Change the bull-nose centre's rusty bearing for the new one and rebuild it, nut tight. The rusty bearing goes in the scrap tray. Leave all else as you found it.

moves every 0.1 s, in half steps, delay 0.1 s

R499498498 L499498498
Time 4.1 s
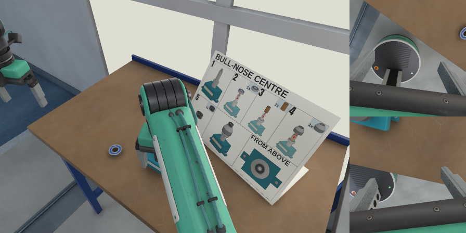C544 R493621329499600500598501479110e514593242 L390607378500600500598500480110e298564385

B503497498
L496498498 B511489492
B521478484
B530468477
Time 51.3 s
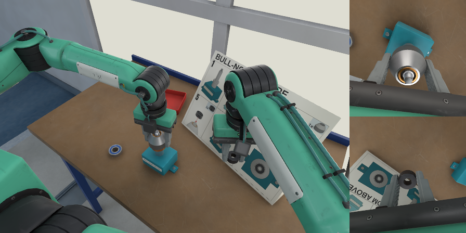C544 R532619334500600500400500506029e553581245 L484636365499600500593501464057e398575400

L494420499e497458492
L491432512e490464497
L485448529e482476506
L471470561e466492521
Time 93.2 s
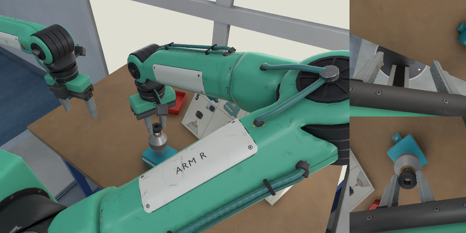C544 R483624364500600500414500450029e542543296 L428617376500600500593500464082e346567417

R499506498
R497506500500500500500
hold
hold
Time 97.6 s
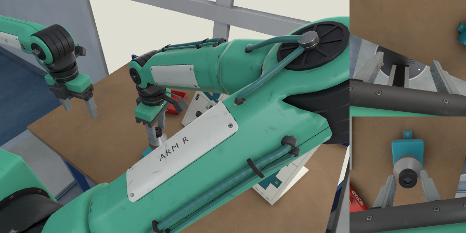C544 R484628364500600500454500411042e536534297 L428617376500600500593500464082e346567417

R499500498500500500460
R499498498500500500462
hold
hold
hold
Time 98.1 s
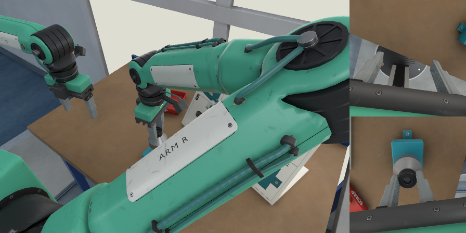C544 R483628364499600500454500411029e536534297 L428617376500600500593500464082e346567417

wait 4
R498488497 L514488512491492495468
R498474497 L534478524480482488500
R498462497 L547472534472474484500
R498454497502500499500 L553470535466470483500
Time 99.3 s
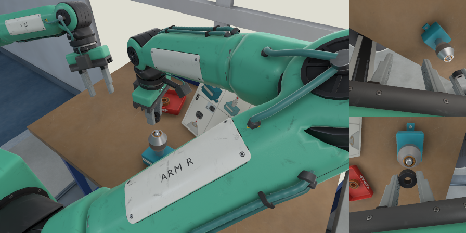C544 R483611365494599509458506410029e538533287 L446607388521591465597477501050e344576419

R494432525542482521500 L563460532444464490500
R493436531547480522500 L559460527439466494500
R493444533552480521500 L556460523436468496500e526544500
R493448536554480521500 L552458518435470498500
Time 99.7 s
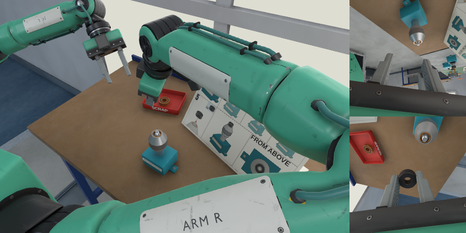C544 R482597372474588541469532411029e546546271 L460598395540566436591482538050e350587419

R494452538559480520500 L548460513433474499500
R494456538559482517500 L543464510433480502500
R494460538558484516500e520570474 L538466503432484504500
R494464538555486515500e516562485 L532466498435488505500
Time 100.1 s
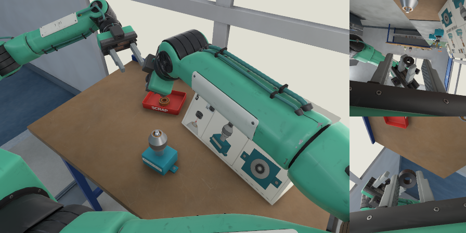C544 R481587380457560567473563427029e552560263 L470590398551531420583507555050e356598418

R495470536551490513500e512550493 L526470495437492506500
R496472534546492510500 L522472493441496505500
R497478528541494506500 L517476489445498505500
R497484522532496505500 L513480487450500504500
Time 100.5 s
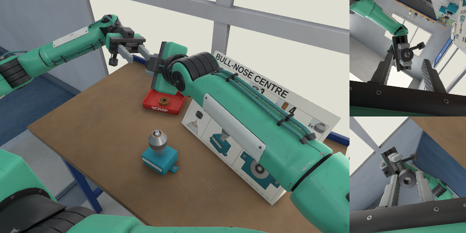C544 R481582387449534579472580447029e554567261 L475585397553501415580531551050e359607417

R497490512518498504500 L509482485455502504500
L506486488462504504500
R496498498 L501490492478502502500
hold
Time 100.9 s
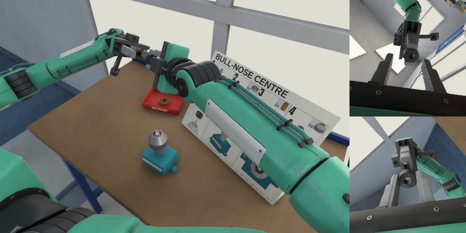C544 R481581389447524582470585456029e554569262 L478583395553478418580547538050e362617414

L496498498499500498500
hold
hold
hold
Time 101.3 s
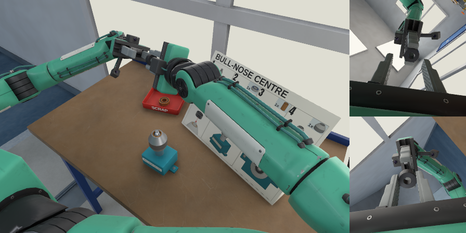C544 R481581389447524582470585456029e554569262 L478583394552476418580547537050e362619413

R494498499
hold
R494498499
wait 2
L510496487
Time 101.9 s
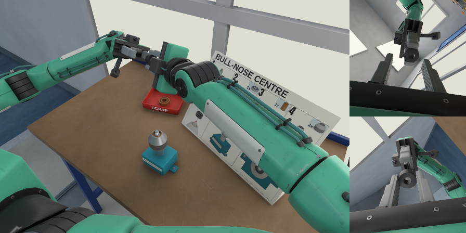C544 R481581389447524582470585456029e554569262 L478583394552476418580547537050e362619413

L521496478e523492497
L525494473
L519494475
L510494480
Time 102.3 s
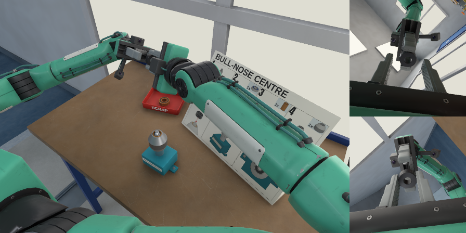C544 R481581389447524582470585456029e554569262 L483582390552476418580547537050e366618413

L505494486
hold
hold
L496498498500500500460
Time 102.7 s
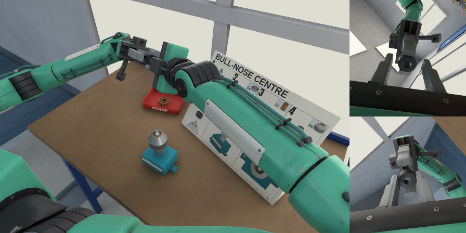C544 R481581389447524582470585456029e554569262 L484581388552476418580547537050e367618412

L496498498500500500460
L496498498500500500460
L497498500500500500471
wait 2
R495498496500500500521
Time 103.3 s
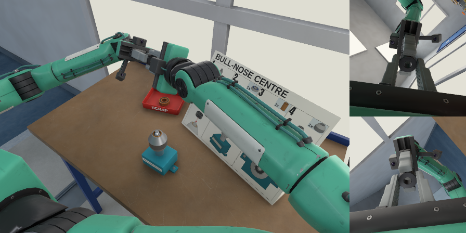C544 R481581389448524582470585456029e554569262 L484581388552476418580547537029e367618412

hold
hold
hold
R498496494 L494500502
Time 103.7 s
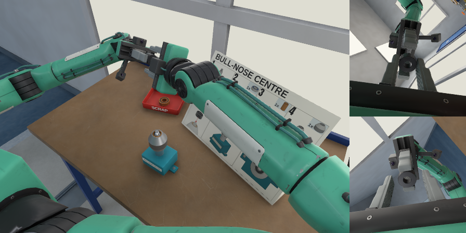C544 R481581389448524582470585456050e554569262 L484581388552476418580547537029e367618412

R503494485 L487502513
R517494476495500494540 L485506514503502508500
R533500474485498484540 L489512509510502523500
R545506467475498474540 L496518501515504536500
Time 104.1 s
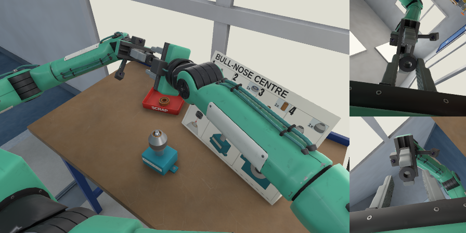C544 R484581386448528581473584454063e554572258 L482583391553480418578550537029e365615414

R556510459467496467537 L496526498518502546500
R567516446461494462500 L495530496522500554500
R574524435455492459500e498498491 L495534494525496559500
R578532424452492458500 L497536490526494563500
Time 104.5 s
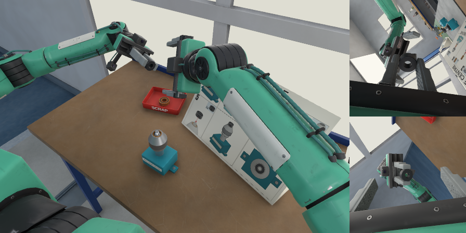C544 R497584377456558569494574433110e554573254 L482589391554510416558568545029e362598417

R583540415450490458500 L497540487529488566500e506384498
R583544408450490458500 L496542482530484568500e514376489
R579548400448488457500 L496542478533478568500
R574550399449488461500 L498544474536474566500
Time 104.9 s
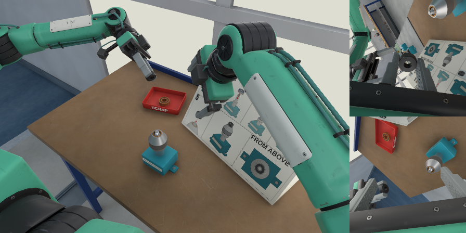C544 R514593359473588540518546413110e553573251 L482598388546550427516576563029e364573415

R569554400452490464500 L498546468536470563500
R563552408457490470500 L500544464537466560500
R552546417462490474500 L501542459539462556500
R536532439472494481500 L502540458541462549500
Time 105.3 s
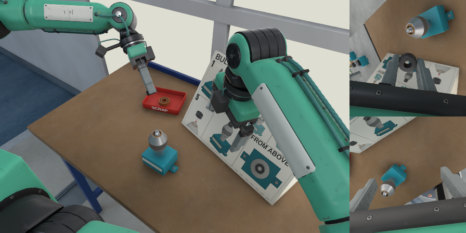C544 R528604339493599509533510406110e553577248 L482607381529584454469554578029e375549404

R515514471 L501538456542462544500
L501534456541462539500
R497498500 L502532458539464533500e583438392
L504528456531472524500
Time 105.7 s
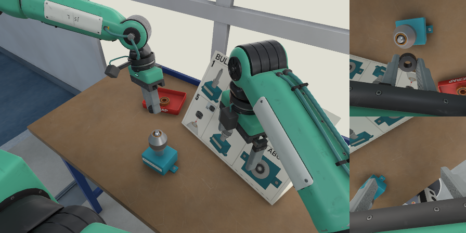C544 R532607334500600500535500406110e553578247 L483615372509599486436516575029e391532383

L505522458521482514500
L503522468511490507500e534508476
L499524486e518524506
L498520497e508524517
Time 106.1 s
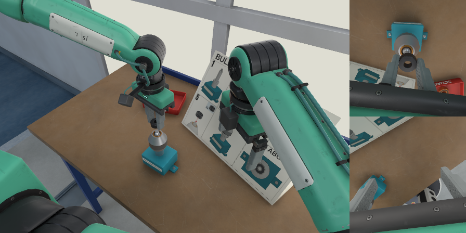C544 R532607334500600500535500406110e553578247 L484621365500600500427500568029e398531376

L497508500
hold
hold
hold
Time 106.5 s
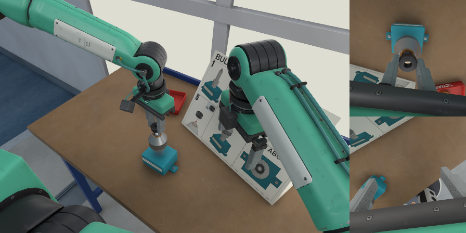C544 R532607334500600500535500406110e553578247 L484623365500600500427500568029e399533377

hold
hold
R500498500
L497498500
hold
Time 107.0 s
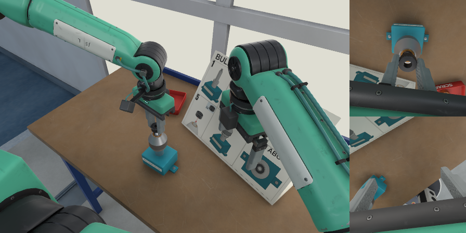C544 R532607334500600500535500406110e553578247 L484623365500600500427500568029e399533377

hold
L497504500500484500500
L497510500500472500500e507510502
L498510497500478500500e506516511
L496506498e504518515
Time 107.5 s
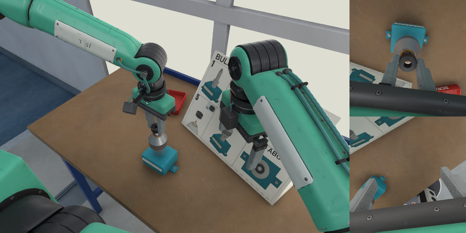C544 R532607334500600500535500406110e553578247 L485625365500600500419500559029e399534378

L497506500e505514509
L497506500e505512504
Le504506502
hold
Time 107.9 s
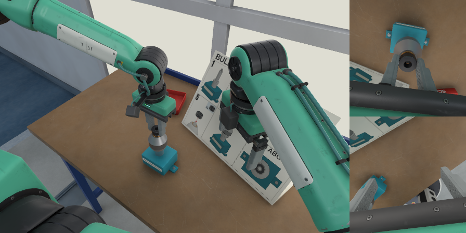C544 R532607334500600500535500406110e553578247 L485626365500600499418500558029e399535379

hold
hold
L497500500500546500500
L497500500500592500500
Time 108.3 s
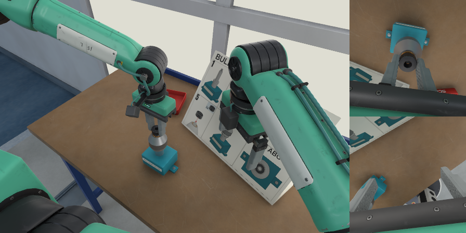C544 R532607334500600500535500406110e553578247 L485626365500600500420500560029e399536380

L497500500500612500500
L496500498500614500500
L497500500500614500500
L497500500499614498500e500538526
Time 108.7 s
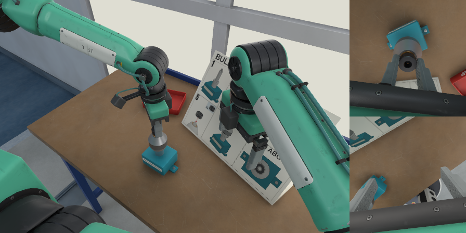C544 R532607334500600500535500406110e553578247 L485626365500600500476500597029e398542386

L496500501499614498500
L496498501500614500500
L496498501500616500500
L497498500499616498500
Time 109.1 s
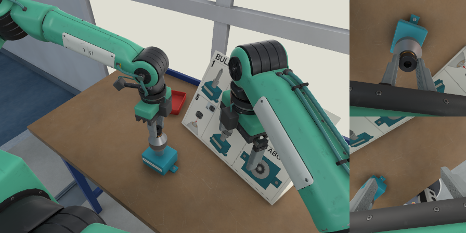C544 R533607334500600500535500406110e553578247 L485626365500600500563500578029e397552392

L497498500500614500500e505534514
L497498500500614500500
L497498500500614500500
L496498501500614500500e503528510
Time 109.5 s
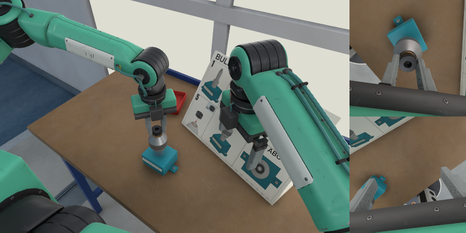C544 R532607334500600500535500406110e553578247 L485626365500600500599500516029e397557395

L497498500500612500500
L497498500500612500500
L497496500500614500500
L497496500500614500500
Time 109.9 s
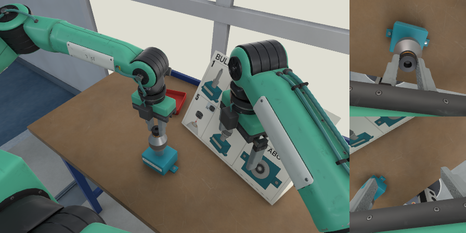C544 R532607334500600500535500406110e553578247 L484626365500600500572500431029e397564398

L497496500500612500500e505522504
L497496500500606500513
L497496500500568500500
L496498498500526500500
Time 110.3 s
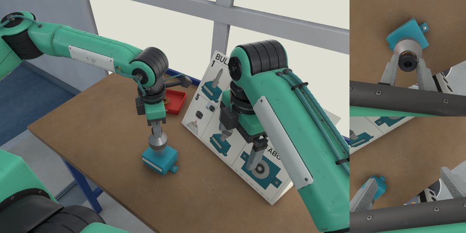C544 R532607334500600500535500406110e553578247 L484626365500600500511500401041e397567399

L498498497500504500500
hold
hold
hold
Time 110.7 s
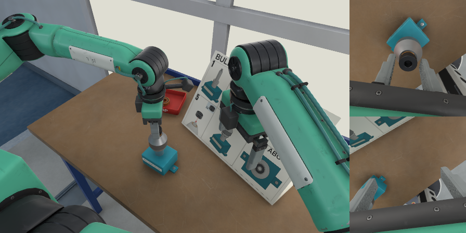C544 R532607334500600500535500406110e553578247 L484626365500600500499500400042e398568399

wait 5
L498498497500456500500
L498498497500410500500
L497498500500390500500e503476490
L497498500500390500500
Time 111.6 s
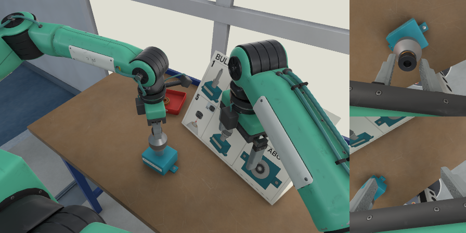C544 R532607334500600500535500406110e553578247 L484626365500600500530500405042e398566398

L497498500500388500500
L496500498500388500500
L496498498500390500500
L497498500500390500500e503472488
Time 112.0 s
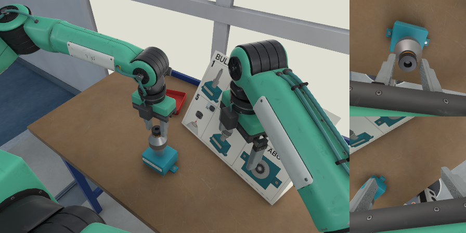C544 R532607334500600500535500406110e553578247 L484626365500600500593500465042e397560396

L497498500500388500500
L497498500502388499500
L496498498500388500500
L497498500500388500500
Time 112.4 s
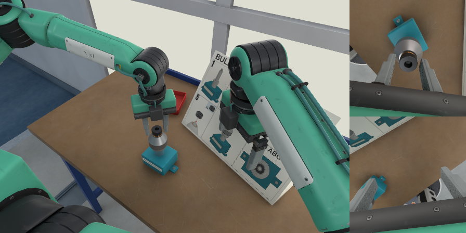C544 R532607334500600500535500406110e553578247 L484626365500600500590500543042e397554394

L499498498500390500500e504468479
L498498497502388499500
L498496497502388499500
L497498500500388500500
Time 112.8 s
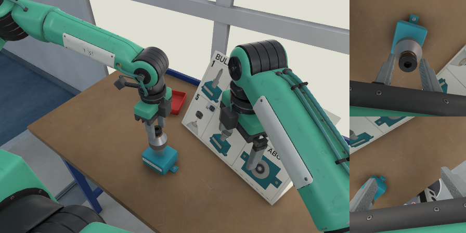C544 R532607334500600500535500406110e553578247 L484626365500600500541500591042e398548390

L497498500500388500500
L497498500500388500500e508466468
L496498498500390500500
L496498498500390500500
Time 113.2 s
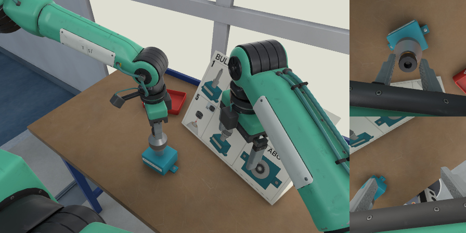C544 R532607334500600500535500406110e553578247 L484626365500600500452500588042e398539383

L497498500500390500500
L497498500500388500500e509478470
L499498498501388502500e508490481
L497498500501390502500e506500495
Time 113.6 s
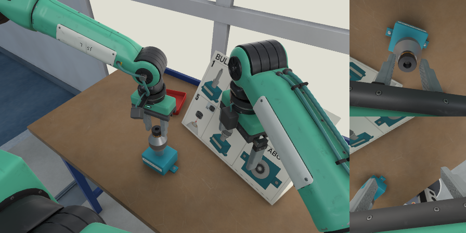C544 R532607334500600500535500406110e553578247 L484626365500600499404500527042e399534377

L497498500500390500500e504506505
L497498500500390500500e504498492
L496498498500388500500e506494485
L498498497503396500500e508492484
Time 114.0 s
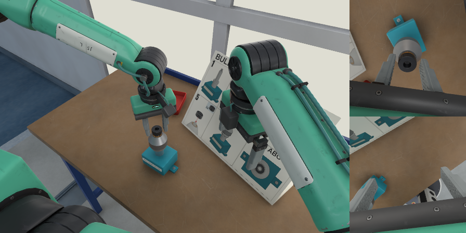C544 R532607334500600500535500406110e553578247 L484626365500600499409500458042e399533377

L497498500500434500500
L497498500500474500500
hold
L498498497500500500460
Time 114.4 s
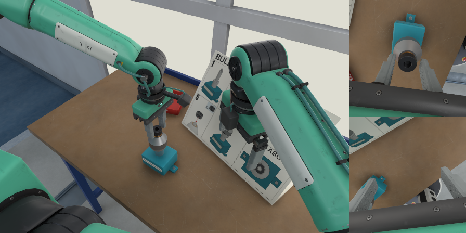C544 R532607334500600500535500406110e553578247 L484626365500600500440500420042e400532375

L498498497500500500460
L496498498500500500470
hold
R496498498
hold
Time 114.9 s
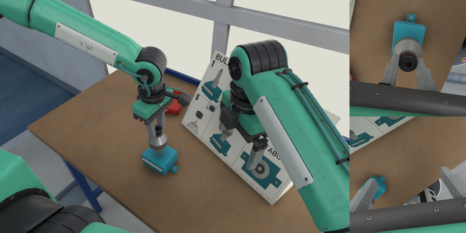C544 R532607334500600500535500406110e553578247 L484626365500600500441500420030e400532375

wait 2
L498498497500546500500
L498498497500590500500
L498498497499610498500
L498498497499612498500
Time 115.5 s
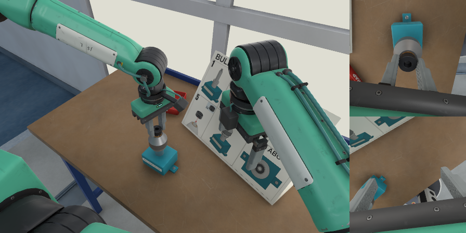C544 R532607334500600500535500406110e553578247 L485626365500600500419500441030e399534378

L498498497500612500500
L498498497500612500500
L496498498497612500500
L495498496497612500500
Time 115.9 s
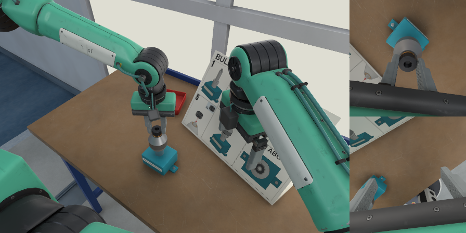C544 R532607334500600500535500406110e553578247 L485626365500600501404500527030e398544387

L495498496500612500500
L495498496500612500500
L495498496498612501500
L495498496498612501500e504534515
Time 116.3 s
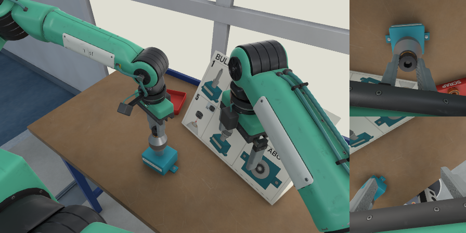C544 R532607334500600500535500406110e553578247 L485626365500600500444500583030e397550391

L496498498498612501500
L496498498498612501500
L496496498497612500500
L496496498499610498500
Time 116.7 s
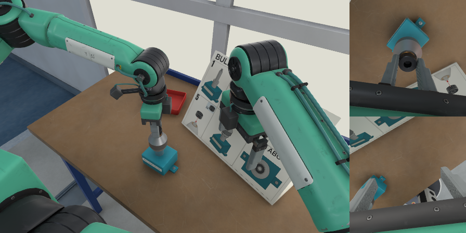C544 R532607334500600500535500406110e553578247 L485626365500600500530500595030e397558395

L496496498500610500500
L496496498498610501500
L496496498498610501500e504522505
L496496498500610500500
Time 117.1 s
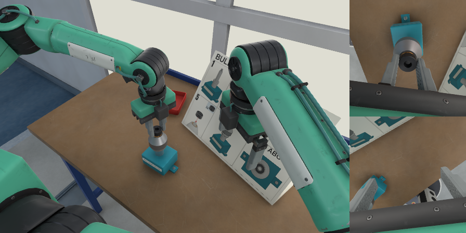C544 R532607334500600500535500406110e553578247 L485627365500600500585500553030e398563397

L496496498500610500500
L496496498498612501500
L496496498500610500500
L496496498500610500500
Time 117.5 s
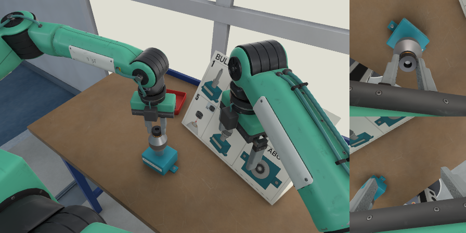C544 R532607334500600500535500406110e553578247 L484627365500600500597500476030e398567398

L497496500500612500500
L497496500500612500500
L497496500500610500500
L497496500500602500513e504510499
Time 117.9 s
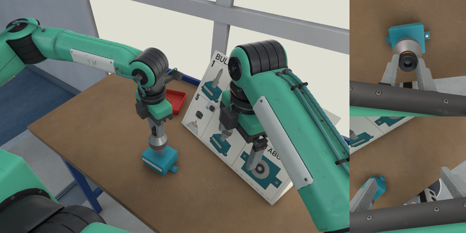C544 R532607334500600500535500406110e553578247 L484627365500600500541500409030e398572400

L498496497500566500500
L498496497500526500500
hold
L497500500
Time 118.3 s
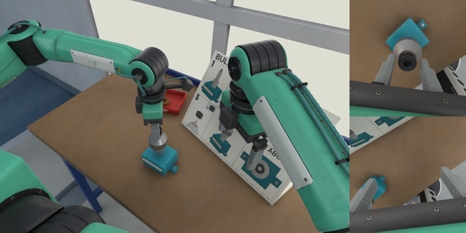C544 R532607334500600500535500406110e553578247 L484626365500600500503500400043e398573400

hold
L497498500
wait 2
L497498500500456500500
L497498500500412500500
L496498498500390500500
